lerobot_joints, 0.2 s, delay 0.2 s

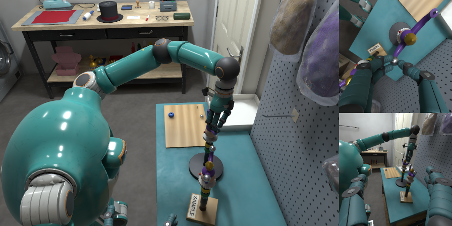R joints 15 46 62 127 -43 89 -120, 266 -306 410, 32 95 -7, 94 -31 13, 126, tips 0 -75 146, 12 74 147, -12 74 147. L joints 122 42 -79 72 -71 98 96, 528 54 329, 0 0 -100, 79 61 0, 9, tips 0 13 145, 12 -14 147, -12 -12 146. Torso joints 455. Base. Camera 323 -564 934, 4 76 -65, 100 -6 -1
{"right_j1.pos": 15.4, "right_j2.pos": 45.6, "right_j3.pos": 61.6, "right_j4.pos": 126.8, "right_j5.pos": -42.5, "right_j6.pos": 89.2, "right_j7.pos": -120.0, "right_grip.pos": 100, "right_thumb_x.pos": 0.0, "right_thumb_y.pos": -74.9, "right_thumb_z.pos": 145.6, "right_index_x.pos": 11.5, "right_index_y.pos": 73.6, "right_index_z.pos": 146.7, "right_middle_x.pos": -11.5, "right_middle_y.pos": 73.6, "right_middle_z.pos": 146.7, "left_j1.pos": 121.6, "left_j2.pos": 41.9, "left_j3.pos": -78.5, "left_j4.pos": 72.4, "left_j5.pos": -70.5, "left_j6.pos": 98.2, "left_j7.pos": 96.1, "left_grip.pos": 7, "left_thumb_x.pos": 0.0, "left_thumb_y.pos": 12.8, "left_thumb_z.pos": 145.0, "left_index_x.pos": 11.5, "left_index_y.pos": -13.7, "left_index_z.pos": 146.8, "left_middle_x.pos": -11.5, "left_middle_y.pos": -12.0, "left_middle_z.pos": 146.2, "t1.pos": 455.3, "forward.pos": 0.0, "left.pos": 0.0, "turn_left.pos": 0.0}

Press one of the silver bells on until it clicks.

{"right_j1.pos": 15.5, "right_j2.pos": 45.7, "right_j3.pos": 61.5, "right_j4.pos": 126.7, "right_j5.pos": -42.6, "right_j6.pos": 89.2, "right_j7.pos": -120.0, "right_grip.pos": 100, "right_thumb_x.pos": 0.0, "right_thumb_y.pos": -74.9, "right_thumb_z.pos": 145.6, "right_index_x.pos": 11.5, "right_index_y.pos": 73.6, "right_index_z.pos": 146.8, "right_middle_x.pos": -11.5, "right_middle_y.pos": 73.6, "right_middle_z.pos": 146.7, "left_j1.pos": 120.9, "left_j2.pos": 41.9, "left_j3.pos": -78.8, "left_j4.pos": 73.1, "left_j5.pos": -71.0, "left_j6.pos": 97.3, "left_j7.pos": 96.3, "left_grip.pos": 0, "left_thumb_x.pos": 0.0, "left_thumb_y.pos": 8.6, "left_thumb_z.pos": 142.9, "left_index_x.pos": 11.5, "left_index_y.pos": -8.4, "left_index_z.pos": 144.6, "left_middle_x.pos": -11.5, "left_middle_y.pos": -10.3, "left_middle_z.pos": 145.2, "t1.pos": 455.2, "forward.pos": 0.2, "left.pos": -0.1, "turn_left.pos": 0.0}
